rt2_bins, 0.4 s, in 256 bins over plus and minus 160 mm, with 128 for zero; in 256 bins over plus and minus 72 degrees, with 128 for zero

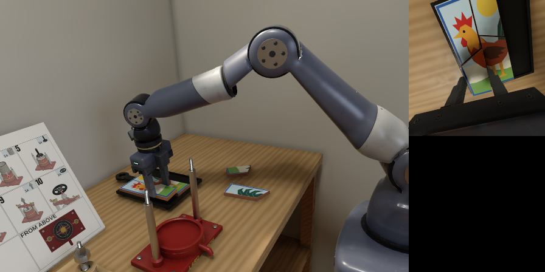R 617 188 52, 0 -9 -100, 3 -100 9, 46. Base. Camera 56 717 476, 56 -75 -35, -82 -57 -8

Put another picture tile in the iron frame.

0 128 128 119 128 128 128 171 128 128 128
